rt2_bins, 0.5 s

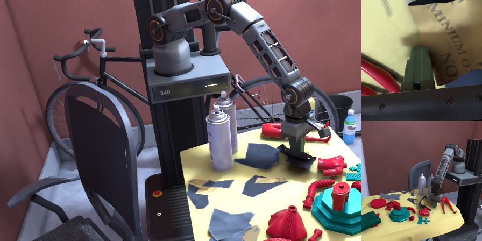R 516 319 803, 2 1 -100, 60 -80 1, 0. Camera 1487 -65 1486, -88 4 -47, 11 99 -13

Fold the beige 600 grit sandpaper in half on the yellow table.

0 128 128 144 127 128 129 255
